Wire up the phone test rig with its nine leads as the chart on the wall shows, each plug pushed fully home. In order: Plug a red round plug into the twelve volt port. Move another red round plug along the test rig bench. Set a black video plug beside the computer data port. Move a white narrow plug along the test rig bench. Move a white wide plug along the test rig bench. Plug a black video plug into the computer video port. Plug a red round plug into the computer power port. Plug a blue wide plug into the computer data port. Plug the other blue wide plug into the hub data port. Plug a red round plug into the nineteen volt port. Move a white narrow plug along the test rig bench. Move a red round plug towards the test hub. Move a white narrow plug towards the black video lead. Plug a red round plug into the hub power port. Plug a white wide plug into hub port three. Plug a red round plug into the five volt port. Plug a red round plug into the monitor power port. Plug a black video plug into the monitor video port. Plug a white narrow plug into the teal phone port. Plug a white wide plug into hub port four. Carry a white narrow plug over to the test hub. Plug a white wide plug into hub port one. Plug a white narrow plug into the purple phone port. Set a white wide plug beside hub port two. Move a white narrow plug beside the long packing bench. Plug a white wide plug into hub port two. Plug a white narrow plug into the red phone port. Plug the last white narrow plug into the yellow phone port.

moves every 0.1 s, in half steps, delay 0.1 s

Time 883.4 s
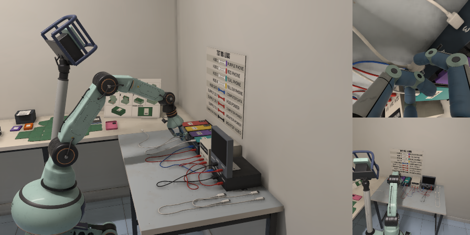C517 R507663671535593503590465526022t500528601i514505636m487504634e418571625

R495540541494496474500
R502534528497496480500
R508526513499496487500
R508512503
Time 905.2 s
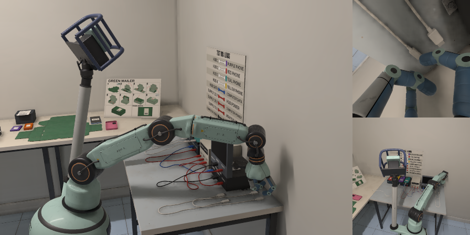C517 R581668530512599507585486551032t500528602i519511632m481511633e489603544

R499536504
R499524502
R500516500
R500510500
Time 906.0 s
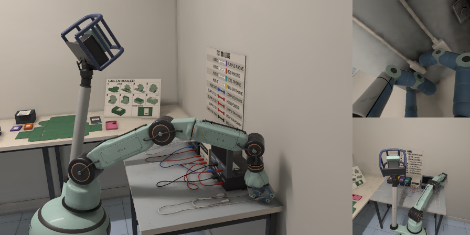C517 R581674531512599507585486550032t500528602i519511632m481511632e490603544

R500504500
R500500500
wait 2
Ri493496502m507496502
hold
Ri493496502m510494498
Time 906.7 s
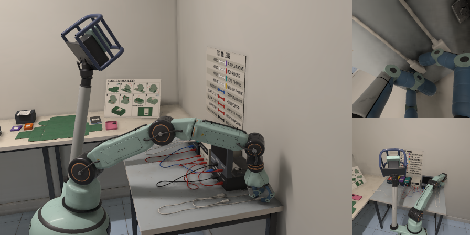C517 R581674531512599507585486550026t500528602i515509634m486508634e490603544

Ri491495500m511494494
Ri488493492m513493491
Ri488493490m513495490
Rt500500498m513498491
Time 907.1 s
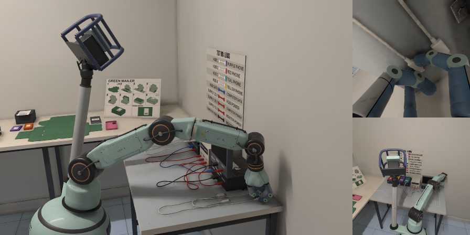C517 R581674531512599507585486550020t500528602i513505634m488503633e490603544

Ri488497492m512500493
Rm512501494
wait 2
R495484497501500498500t500500501
R491462491503498495500
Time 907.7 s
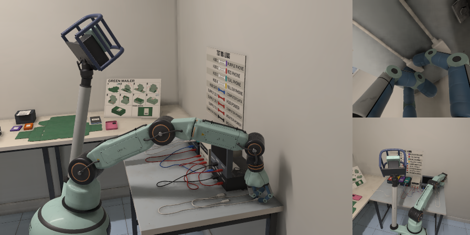C517 R581674531512599507585486550020t500528600i513504633m488501632e489602544

R487436488506496492500
R482416484507496490500
R480408486508500486500
R480406490511506481500
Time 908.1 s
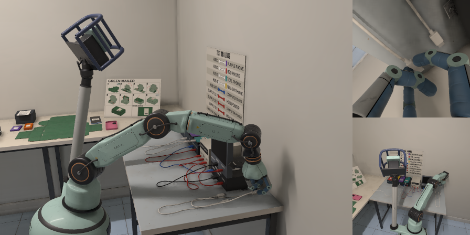C517 R578659528518598511583478552020t500528601i513504633m488501632e481590543

R480406493512508479500
R482408494511508481500
R483408496511508481500
R482406497511508481500
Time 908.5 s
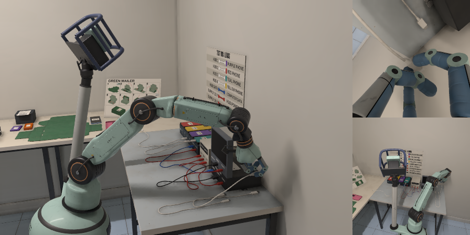C517 R574639527534592518581462544020t500528601i513504633m488501632e470577544

R482406497512508479500
R484408498512508479500
R486408500511512478500
R489408502509516477500
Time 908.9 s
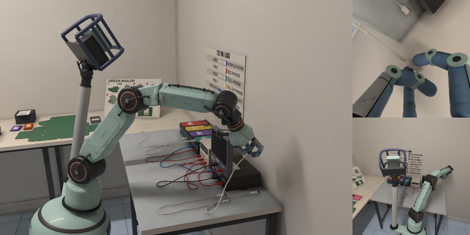C517 R571618527549584523576446535020t500528601i513504633m488501632e459568546

R489408505509522477500
R491408506510526475500
R493408510509526474500
R495408511506526475500
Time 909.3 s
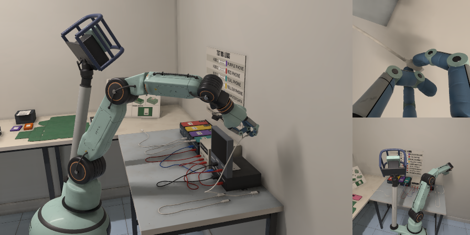C517 R569598528567572518570431519020t500528601i513504633m488501632e447561552

R495406511504528473500
R495408511503528472500
R495408511501528471500
R495410511500526473500
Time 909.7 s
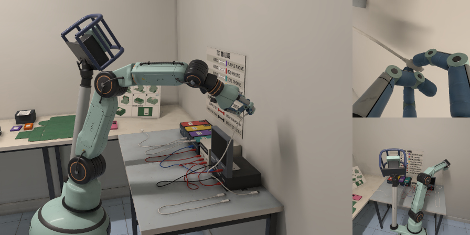C517 R569577530582556505556417503020t500528601i513504633m488501632e436557558

R496408512500526473500
R496408512497526473500
R496408512496524475500
R496406509496520478500
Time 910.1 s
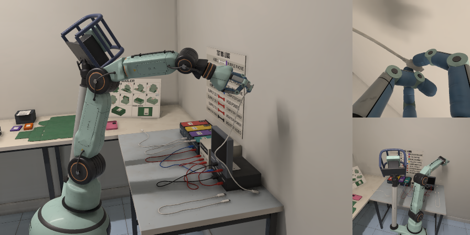C517 R568556532591539487539408495020t500528601i513504633m488501632e429555561

R498410506498514482500
R497408505497512483500
R495408504496512485500
R490410503495510487500
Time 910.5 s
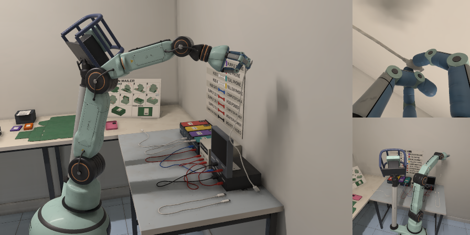C517 R567536533594526476525403494020t500528601i513504633m488501632e431556561

R475414497497510488500
R457424491497510490500
R435440488498510496500
R421460483500510500500
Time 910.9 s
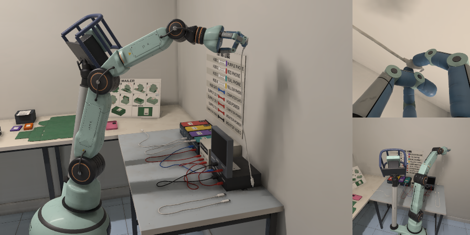C517 R560518532593518469517402494020t500528601i513504633m488501632e429555561

R413474480502510501500
R409480479502510501500
R408484481500510503500
R409486479500510503500
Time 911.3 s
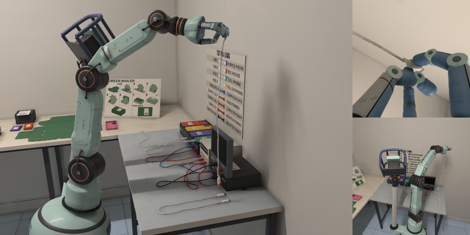C517 R541512528591519462517402492020t500528601i513504633m488501632e415553566

R412486479500510503500
R418486481500510503500
R437490485500508503500
R458492490500506503500
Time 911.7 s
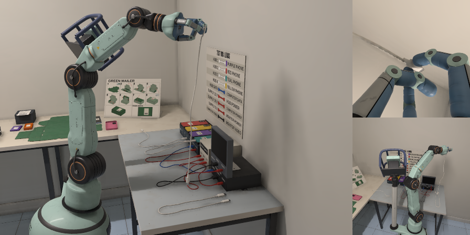C517 R522510524588520457518402491020t500528601i513504633m488501632e405554574

R480498493
hold
R500500500
R500500500
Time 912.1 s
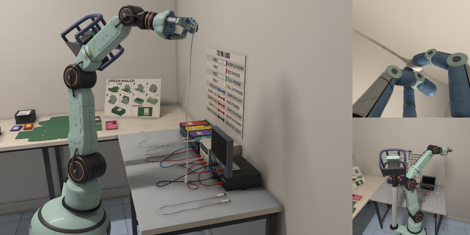C517 R518509523587521455519402491020t500528601i513504633m488501632e405554575

hold
hold
hold
hold
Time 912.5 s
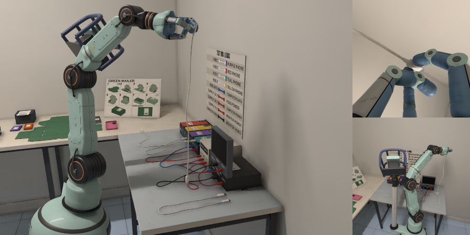C517 R518509523587521455519402491020t500528601i513504633m488501632e405554575

hold
hold
hold
hold
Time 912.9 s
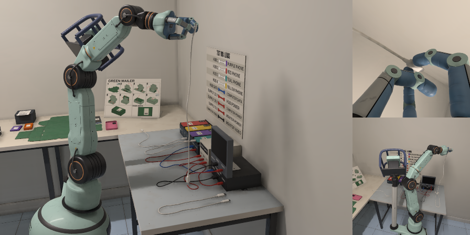C517 R518509523587521455519402491020t500528601i513504633m488501632e405554575

hold
B499501500
B498505500
B497510500
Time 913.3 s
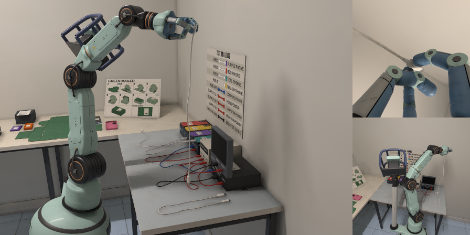C517 R518509523587521455519402491020t500528601i513504633m488501632e404554576

B495515500
B493520500
B492524500
B491528500
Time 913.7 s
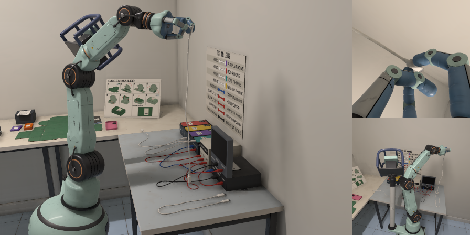C517 R514509529587521455519402491020t500528601i513504633m488501632e399554583

B489532500
B488534500
B488535500
B488536499
